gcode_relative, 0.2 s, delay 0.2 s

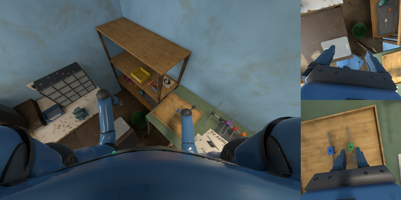R 453 -342 78, 32 -32 -89, -70 -72 1, 32. L 477 273 238, 17 2 -98, 32 -95 3, 94. Base. Camera 98 -2 955, 51 -1 -86, -3 -100 0

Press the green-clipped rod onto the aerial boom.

T1 G91 G1 X3.4 Y-2.0 Z-7.3
